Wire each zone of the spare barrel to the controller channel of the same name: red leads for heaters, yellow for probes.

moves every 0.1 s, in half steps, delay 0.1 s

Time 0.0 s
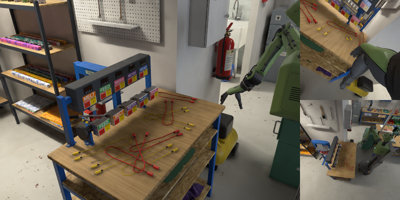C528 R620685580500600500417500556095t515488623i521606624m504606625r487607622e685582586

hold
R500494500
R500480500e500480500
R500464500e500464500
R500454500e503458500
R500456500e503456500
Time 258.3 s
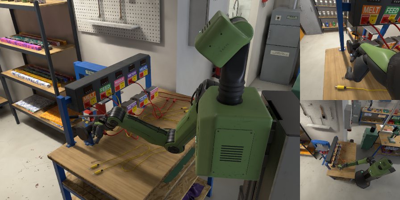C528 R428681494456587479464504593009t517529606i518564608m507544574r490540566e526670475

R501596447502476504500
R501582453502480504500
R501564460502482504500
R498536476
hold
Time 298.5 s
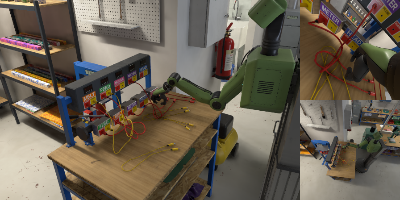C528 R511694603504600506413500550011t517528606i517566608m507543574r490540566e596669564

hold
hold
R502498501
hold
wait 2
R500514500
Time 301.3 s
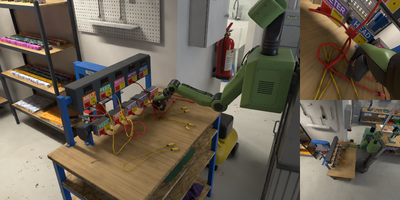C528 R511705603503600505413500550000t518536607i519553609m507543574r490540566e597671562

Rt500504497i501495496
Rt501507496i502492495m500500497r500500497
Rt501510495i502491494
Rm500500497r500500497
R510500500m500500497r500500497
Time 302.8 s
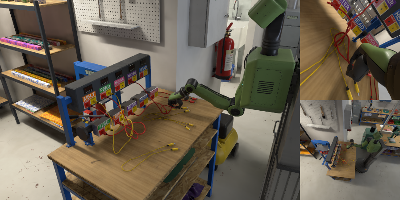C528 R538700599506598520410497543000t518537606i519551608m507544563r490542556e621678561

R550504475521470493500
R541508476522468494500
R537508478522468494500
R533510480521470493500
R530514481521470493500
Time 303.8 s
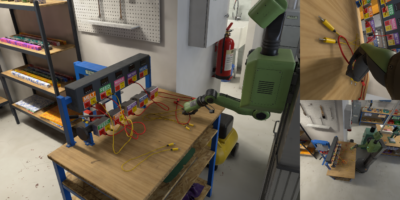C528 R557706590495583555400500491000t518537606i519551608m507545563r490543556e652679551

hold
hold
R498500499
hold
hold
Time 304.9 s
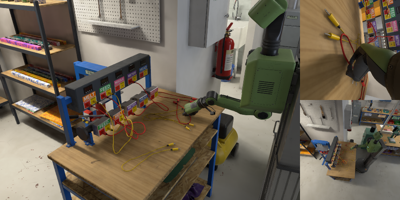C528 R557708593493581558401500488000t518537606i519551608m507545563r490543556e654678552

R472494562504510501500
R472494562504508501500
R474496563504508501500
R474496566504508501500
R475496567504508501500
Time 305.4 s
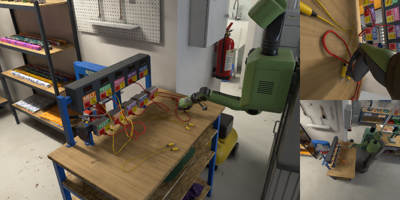C528 R550707609498579561400500497000t518537606i519551608m507545563r490543556e645677563

R475494564504508501500
R471490556504506501500
R463488544503504500500
R453492511501498498500
R449498481498494499500
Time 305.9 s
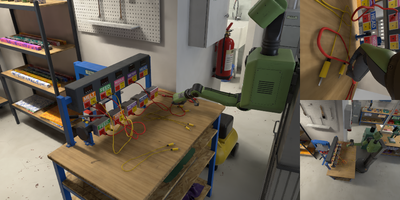C528 R543705624502577564400499503000t518537606i519551608m507545563r490543556e634675571

R459508471497492500500
R470516477497492500500
R485514486
hold
hold
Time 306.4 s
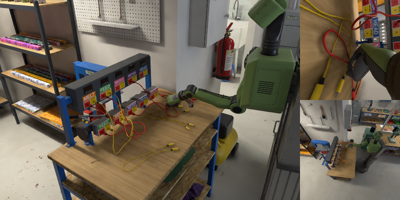C528 R533707619499578563400500498000t518537606i519551608m507545563r490543556e625677566

hold
R511498483496502499500
R523498467490504500500
R533496455493500499500
R539496447498494499500
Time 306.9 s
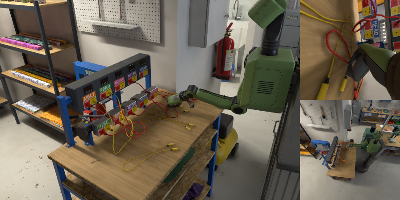C528 R535707617499579561400500499000t518537606i519551608m507545563r490543556e628678565

R540496442500490500500
R538498441499492502500
R532500439497492500500
R528502438497490500500
R523502444498490499500
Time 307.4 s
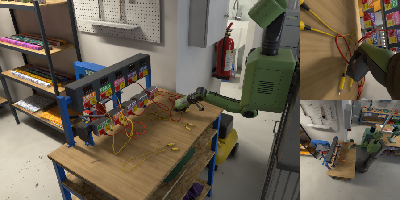C528 R544706603496580559400500493000t518537606i519551608m507545563r490543556e640680556

R519502456498492499500
R511502476
hold
R498500499
hold
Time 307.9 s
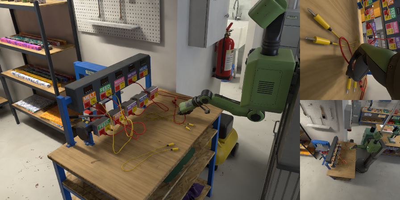C528 R549707592492581558401500487000t518537606i519551608m507545563r490543556e645681550

hold
hold
hold
hold
Rt500503498i501499497m500500503r500499502
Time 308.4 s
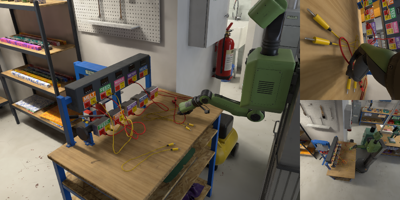C528 R549707592492581558401500487000t518537606i519551608m507545563r490543556e645681550

Rt499493501i499511500m499499506r500499505
Rt499487502i498519500m499499510r500498509
Rt499485501i497519500m500499508r500498508
Ri498511500m500500506r500499505
hold
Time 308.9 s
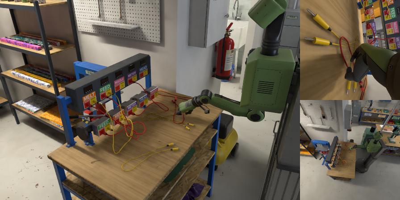C528 R549707592492581558401500487014t517526607i517568608m506543572r490541564e645681550

Rt500499500m500500501r500500501
R500496500
R504478498500502500500i500499500
R508460499
R511452499500502500500
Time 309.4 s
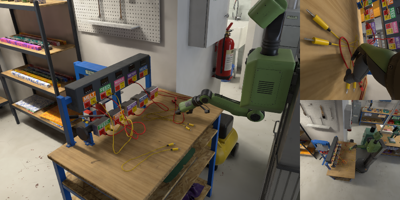C528 R549706592493581558401500487020t517522607i517572607m506543574r490540566e645681550

R508454499500502500500
R506472499500502500500
hold
hold
hold
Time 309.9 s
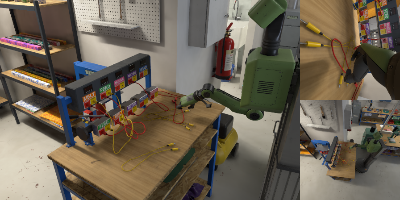C528 R551696591494581558401500489020t517522607i517571607m506543574r490540566e645680552

R508490519495512503500t499492502i499509502
R518480539488526506500t498490506i498512507
R522474553485538509500
R526474558484542510500t499495504
R527472559485546513500t499498502
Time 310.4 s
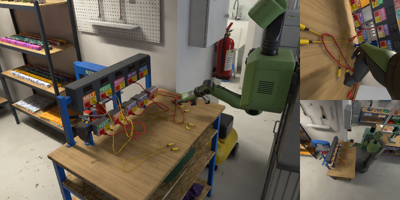C528 R555693599501586552401495510035t515513612i515583614m506543574r490540566e646678561

R528470558485548513500
R528470555487548513500
R528470555489548514500
R528472552490548515500
R529474551490548515500
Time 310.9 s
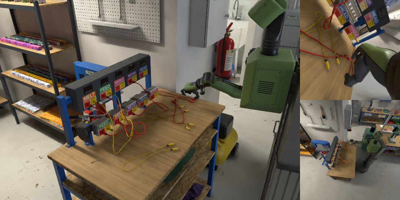C528 R563686613509592538415487551037t515511614i515583614m506543574r490540566e649669579

R530476549492548517500
R531478547493550515500
R533478546495550516500
R533478546496548518500
R535480543499548517500
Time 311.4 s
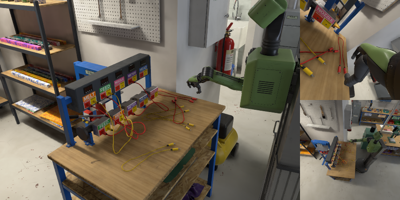C528 R571680625509596527449481584037t515511614i515583614m506543574r490540566e650661590

R535482540499548514500
R531486535500542513500
R526490528501534511500
R518494516502520507500
hold
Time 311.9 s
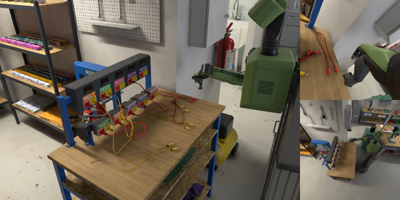C528 R578677634507597524483477596037t515511614i515583614m506543574r490540566e651654596

hold
hold
hold
B500500508
B500500523
B500500541
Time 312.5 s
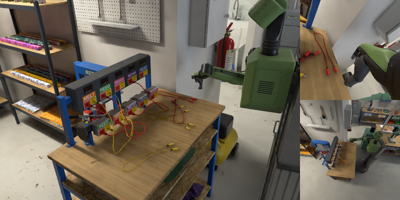C528 R577677634506597525485477596037t515511614i515583614m506543574r490540566e651654597

R494498498 B500500556
B500500565
B500500571
B500500571
R501500498500500500500 B500500566
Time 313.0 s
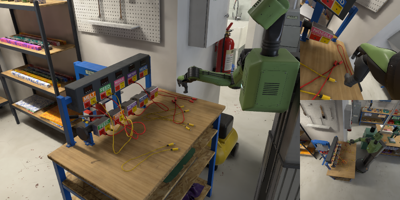C528 R546676618501597525464477590037t515511614i515583614m506543574r490540566e629654598

B500500558
B500500546
B500500531
R502500501 B500500513
R503500502
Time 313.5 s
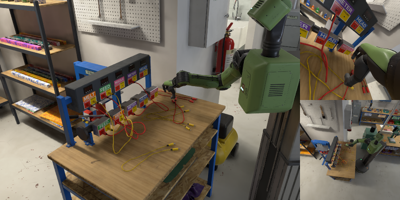C528 R526676602497597525449477583037t515511614i515583614m506543574r490540566e608654596

hold
R500500500500500500500
hold
hold
hold
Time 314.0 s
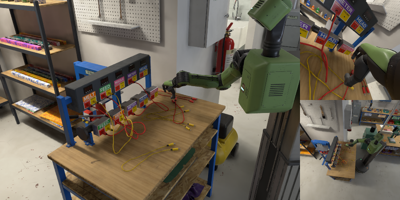C528 R526677602497597525449477583037t515511614i515583614m506543574r490540566e608654596

R502508514496514505500
R502516530491530511500
R500522538490540515500
R502524542491544518500
R503524545492544519500
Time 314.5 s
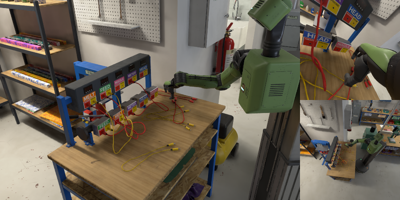C528 R526679606494598521466478592037t515511614i515583614m506543574r490540566e607654595

R504522546492546519500
R504522546494546521500
R503522545495546519500
R504522546497546520500
R506520545497546520500
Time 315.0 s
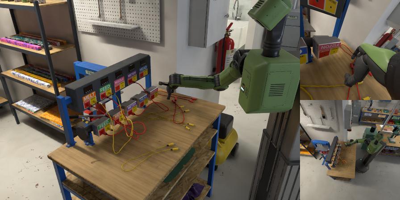C528 R526687619484597519515483598037t515511614i515583614m506543574r490540566e604654595

R507520543498546522500
R505520542498546522500
R506522541500544520500
R506524541500544520500
R509524537501546521500
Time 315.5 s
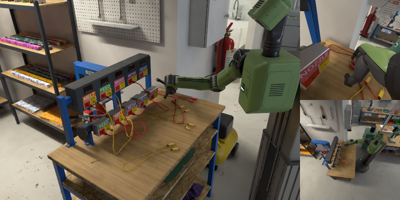C528 R527692630476594525552491585037t515511614i515583614m506543574r490540566e599655593

R509522535501546521500
R508524532501546521500
R506526528502544520500
R507524521502538517500
R506518515502532514500
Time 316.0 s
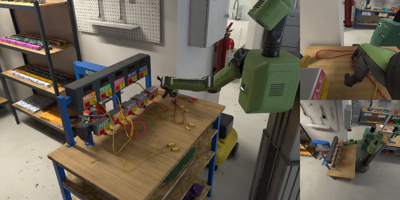C528 R528699640471588538585505553037t515511614i515583614m506543574r490540566e592655590

R504510508501518508500
R500502503500506503500
hold
hold
R493508502495494496500
R485516506491490495500
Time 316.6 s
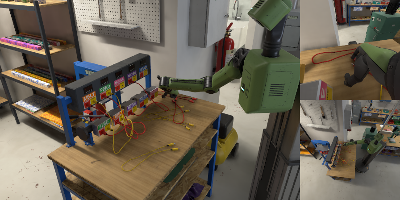C528 R529701642472586542590509543037t515511614i515583614m506543574r490540566e589655589

R484524505489492494500
R489526504491494495500
R494524501492496497500
R500522500494498498500
R503516500
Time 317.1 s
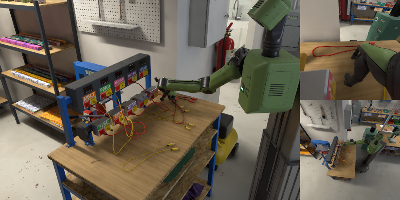C528 R526707643473590533587508548037t515511614i515583614m506543574r490540566e585655587

R504508501500500500500
R509504502504500501500
R514500501508502503500
R516500495508502503500
R515502491506502502500
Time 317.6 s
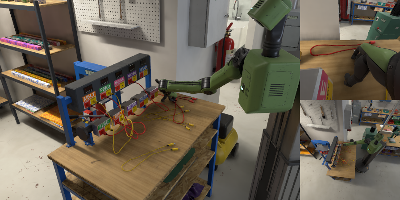C528 R528709643473590534587508548037t515511614i515583614m506543574r490540566e586656587

R507502491
R497502490500500500500
R488502486496496499500
R479502481492492497500i500499500
R474500477491490495500
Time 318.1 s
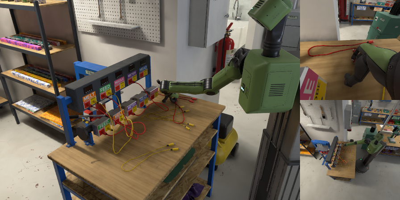C528 R529709641472589535587508548037t515511614i515583614m506543574r490540566e589657587

R473498473489488494500
R475498470489488494500
R475500467489488494500
R479500468491490495500
R484498472492490497500
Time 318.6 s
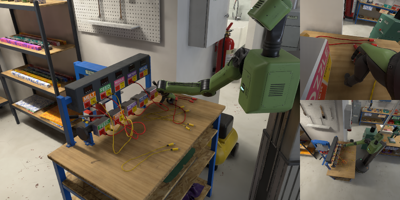C528 R522709633474594523582509556036t515511614i515583614m506543574r490540566e584658584

R490500480495492496500
R497498488498492499500
R505490497503492500500
R514478501508490499500
R526470500512492501500
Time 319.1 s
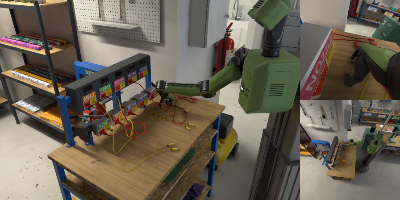C528 R520708628474595519578509563036t515511614i515583614m506543574r490540566e584659583

R534468496516494502500
R536474493513496503500
R532484492510494500500
R519494495506496499500
hold
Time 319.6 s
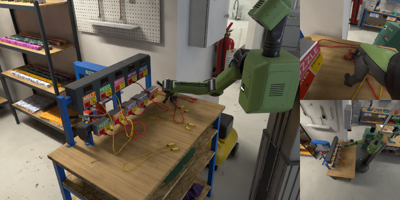C528 R528702628472592528573502568036t515511614i515583614m506543574r490540566e596659588

R500500500
hold
hold
R502502514500512500500
R503506528500524500500
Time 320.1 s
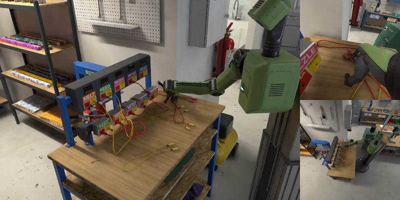C528 R529701627472592528573502568036t515511614i515583614m506543574r490540566e597659588

R502510537497532500500
R504512541496536499500
R504518536494532498500
R506524528492524497500
R505528516492514497500
